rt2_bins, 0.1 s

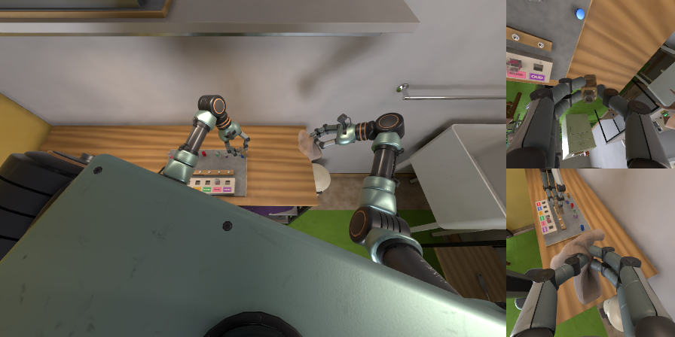R 582 -51 290, 0 79 -62, 100 0 0, 0, tips 0 -12 144, 12 6 146, -12 6 147. L 466 220 210, -2 -42 -91, 67 -68 30, 14, tips 0 15 145, 12 -15 146, -12 -17 147. Base. Head 22 64. Camera 109 23 865, 40 16 -90, 37 -93 0

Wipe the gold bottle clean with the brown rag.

0 128 128 128 128 128 128 254 128 128 128 128 128 128 128 128 128 139 114 132 123 131 135 255 128 128 128 128 128 128 128 128 128 128 128 128 128 128
